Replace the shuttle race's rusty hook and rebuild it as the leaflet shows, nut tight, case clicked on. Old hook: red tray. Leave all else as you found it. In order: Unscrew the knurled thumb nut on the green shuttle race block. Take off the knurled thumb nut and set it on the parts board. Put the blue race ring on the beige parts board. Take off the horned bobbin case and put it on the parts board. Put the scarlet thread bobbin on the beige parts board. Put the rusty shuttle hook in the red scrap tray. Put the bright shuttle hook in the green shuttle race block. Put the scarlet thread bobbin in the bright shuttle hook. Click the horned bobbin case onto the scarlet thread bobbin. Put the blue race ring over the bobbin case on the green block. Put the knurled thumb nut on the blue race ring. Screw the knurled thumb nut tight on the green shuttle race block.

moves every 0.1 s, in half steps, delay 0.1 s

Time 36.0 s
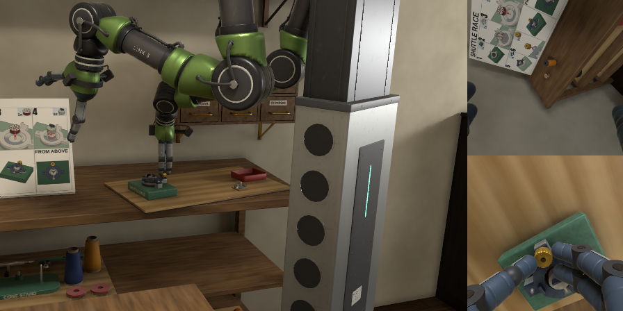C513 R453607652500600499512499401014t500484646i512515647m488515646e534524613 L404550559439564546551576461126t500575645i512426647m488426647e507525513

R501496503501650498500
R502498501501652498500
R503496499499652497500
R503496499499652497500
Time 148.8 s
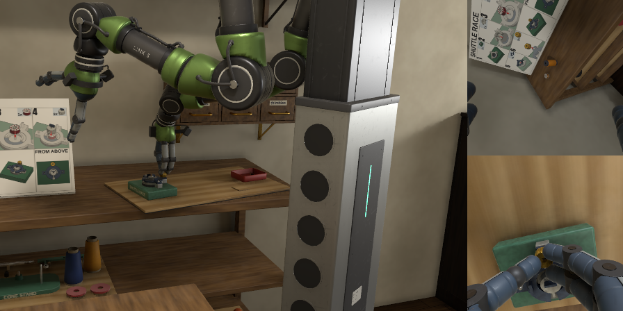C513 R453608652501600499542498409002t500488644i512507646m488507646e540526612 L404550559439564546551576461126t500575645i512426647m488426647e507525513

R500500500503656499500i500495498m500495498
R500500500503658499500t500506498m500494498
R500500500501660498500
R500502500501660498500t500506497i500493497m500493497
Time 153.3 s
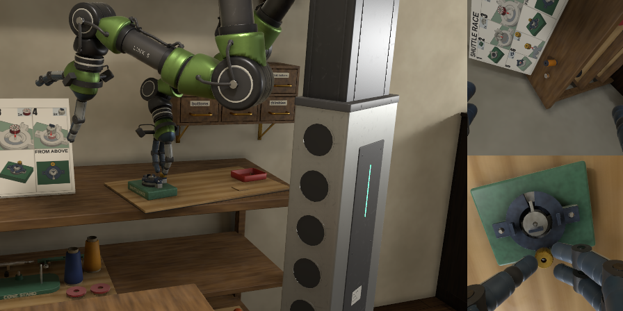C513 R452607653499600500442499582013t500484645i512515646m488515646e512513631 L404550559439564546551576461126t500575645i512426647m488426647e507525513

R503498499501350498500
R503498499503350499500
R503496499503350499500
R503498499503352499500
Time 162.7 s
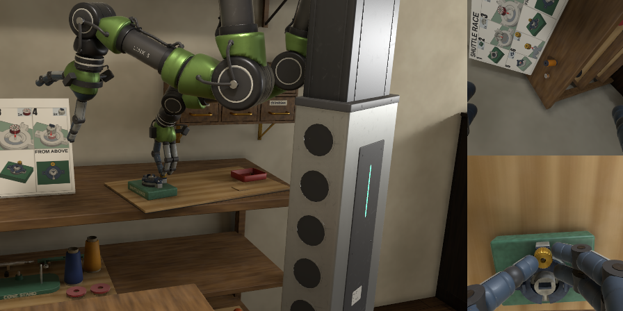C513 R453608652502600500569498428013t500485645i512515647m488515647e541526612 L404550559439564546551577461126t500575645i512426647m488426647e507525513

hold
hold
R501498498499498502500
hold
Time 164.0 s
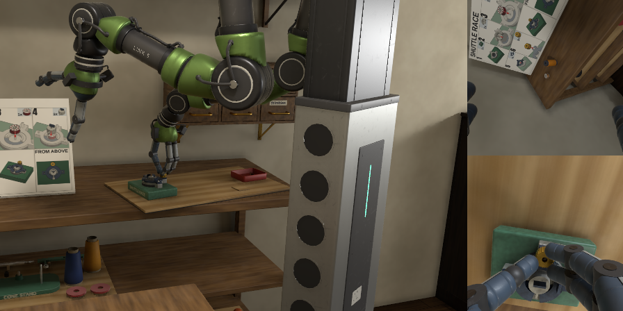C513 R453608652500600500578500438006t500485646i512508647m488508647e543526612 L404550559439564546551576461126t500575645i512426647m488426647e507525513

R500500500500606500500
R501502498500630500500i500497499
R500502500502644501500t500505499i500497499m500497499
R500502500503654499500t500506498i500496498m500496498
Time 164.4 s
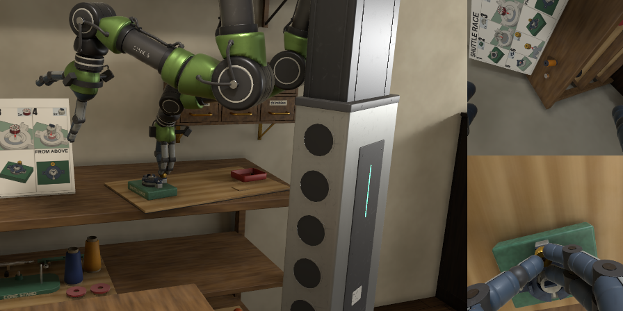C513 R453608652500600498540499408000t500490644i512507646m488506646e538525613 L404550559439564546551576461126t500575645i512426647m488426647e507525513

R502502501503658499500t500507498i500495498
R502502501501658498500
R503502499501658498500t500508497i500494497m500494497
R503504499499658497500
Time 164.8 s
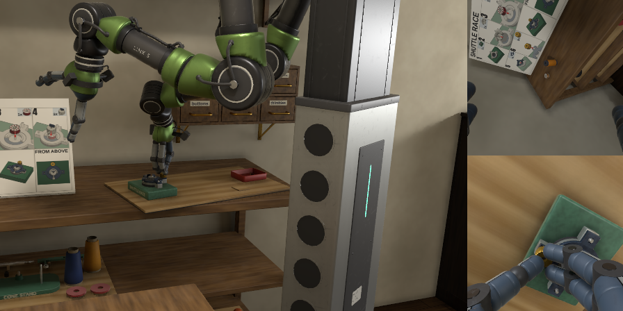C513 R453608652499600500456499410000t500490644i512507646m488507646e523521616 L404550559439564546551577461126t500575645i512426647m488426647e507525513

R503504499499658497500t500510496i500492497m500493497
R503502499498658499500
R503502499498658499500
R503504499498658499500
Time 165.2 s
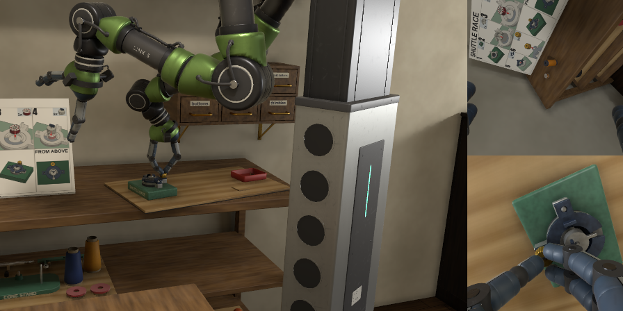C513 R452608653499600501403499477000t500490644i512507646m488507646e509513623 L404550559439564546551577461126t500575645i512426647m488426647e507525513

R503504497498658499500
R503504497498658499500
R503504497497658501500
R503504497497658501500
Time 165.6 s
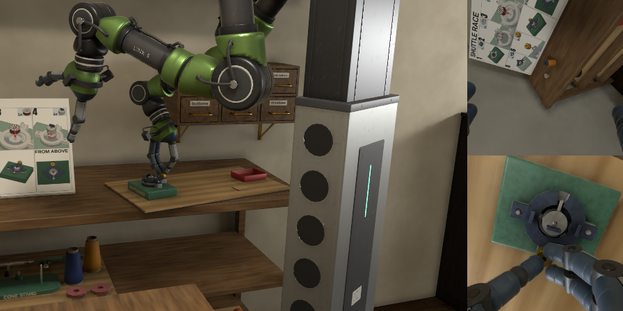C513 R452608653500600502421499561000t500490644i512507646m488507646e507510630 L404550559439564546551577461126t500575645i512426647m488426647e507525513

R503504497497658501500
R503504497499658502500
R501504498499660502500
R501504498499660502500
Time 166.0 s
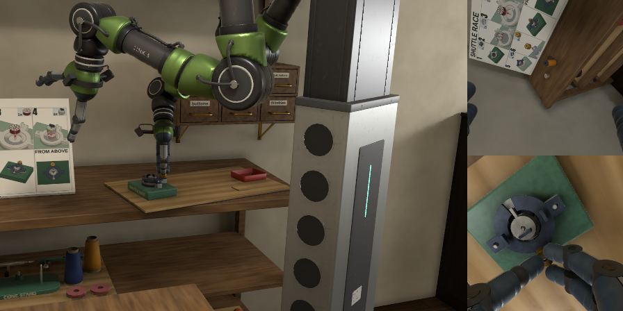C513 R453608653501600501496499600000t500491644i512507647m488507646e519517629 L404550559439564546551577461126t500575645i512426647m488426647e507525513

R503504499498660504500
R505504498498660504500t500510496i500493496m500490496
R506504496498654504500
R506504496501642503500
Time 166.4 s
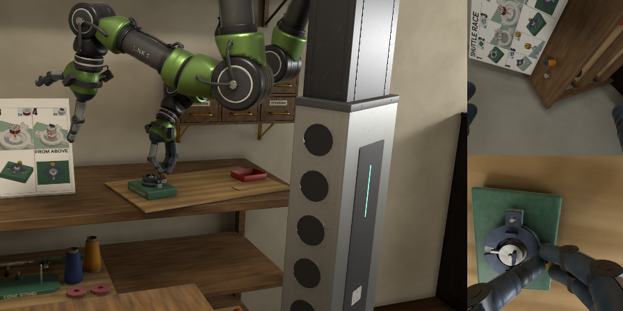C513 R452608653502600500575498566000t500491644i512503645m488510647e534523621 L404550559439564546551576461126t500575645i512426647m488426647e507525513

R506504496501630503500
R504504495501606503500
R503504499501580503500m500491496
R502504501501550503500
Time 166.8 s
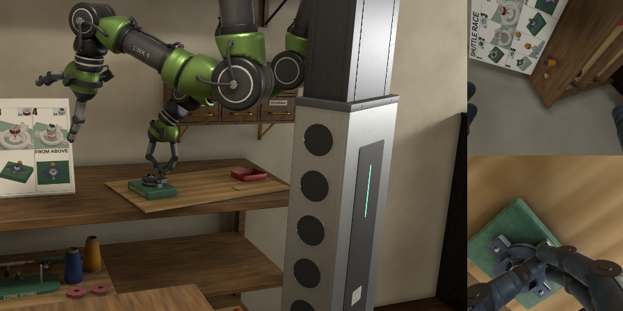C513 R452608652501600499600499498000t500492644i512501644m488506646e542526614 L404550559439564546551577461126t500575645i512426647m488426647e507525513

hold
hold
hold
hold
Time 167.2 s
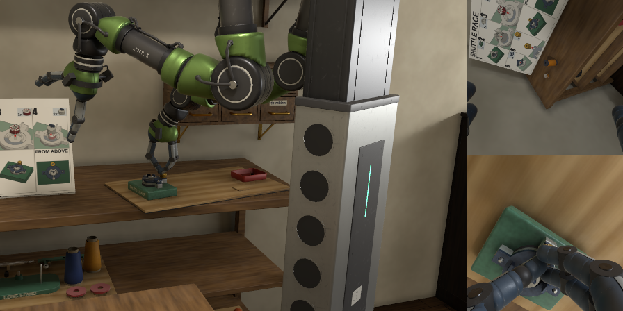C513 R452608652500600499597500476000t500493643i512501643m488502644e544526613 L404550559439564546551576461126t500575645i512426647m488426647e507525513

R506502501
Rt500506497i500499500m500499499
R508498501t500499500i500506502m500505501
R508492501t500493502i500512503m500511502
R506484501t500491502i500513503m500512502
R504472502i500512503
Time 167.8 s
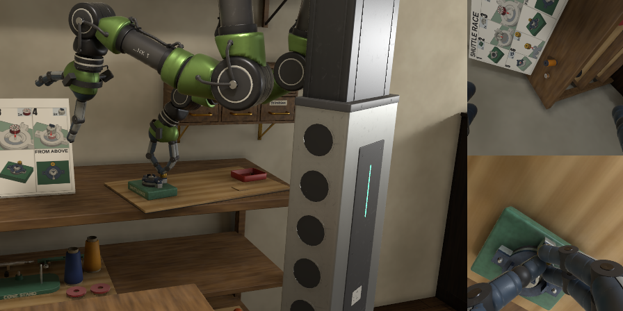C513 R452608652500600499597500476000t500491644i512504644m488506645e544526613 L404550559439564546551576461126t500575645i512426647m488426647e507525513

R502464501t500496501i500506501
R500470500i500502500
hold
hold
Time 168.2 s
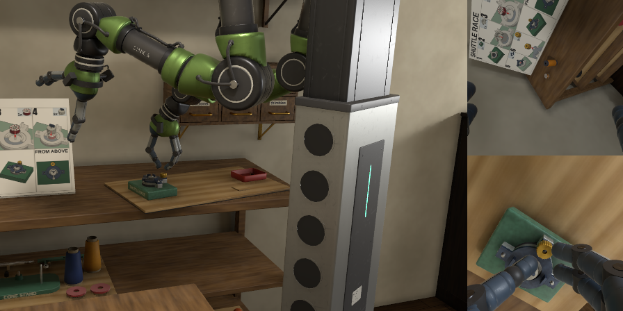C513 R453603652500600499597500476013t500484646i512515647m488515646e546526612 L404550559439564546551576461126t500575645i512426647m488426647e507525513

hold
hold
R506480487500480500500t500491500i500509500m500508500
R511460474500458500500t500483500i500517500m500517500
R518438460502432501500t500478499i500522500m500522500
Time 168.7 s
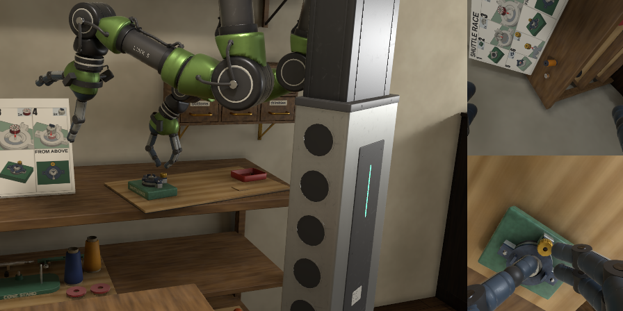C513 R453602652500600499597500478016t500483646i512516646m488516646e546527612 L404550559439564546551576461126t500575645i512426647m488426647e507525513

R519426454502420501500t500484499
R519430452500422500500t500491500i500510500
R516442459500432500500
R510464472498456499500
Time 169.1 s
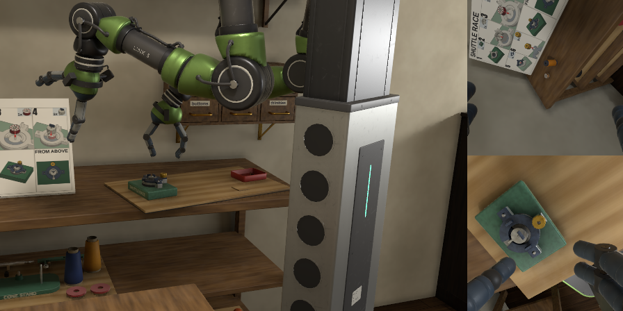C513 R455591645500600501599500517057t500462645i512536646m488536646e550527610 L404550559439564546551577461126t500575645i512426647m488426647e507525513

R507482485498476499500
hold
hold
hold
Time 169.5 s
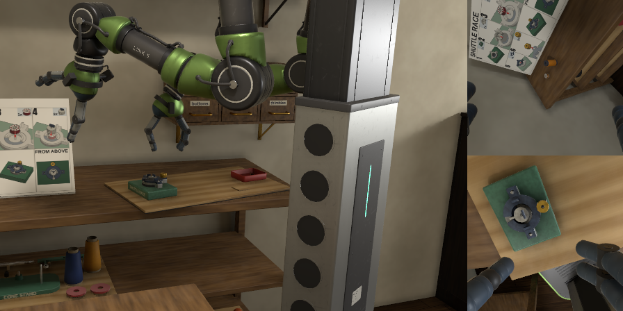C513 R457587642500600500593499536060t500461646i512538646m488537646e550527610 L404550559439564546551576461126t500575645i512426647m488426647e507525513

hold
hold
hold
hold
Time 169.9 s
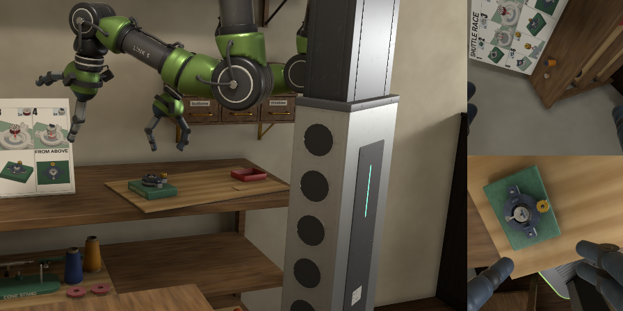C513 R457587642500600500593500536060t500461646i512538646m488538646e550527610 L404550559439564546551576461126t500575645i512426647m488426647e507525513

hold
hold
hold
hold
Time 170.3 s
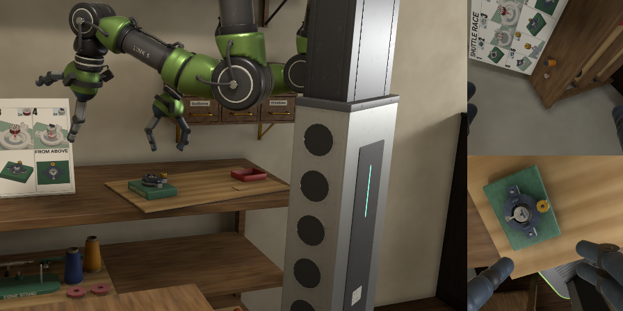C513 R457587642501600500593500536060t500461646i512538646m488538646e550527610 L404550559439564546551576461126t500575645i512426647m488426647e507525513

done
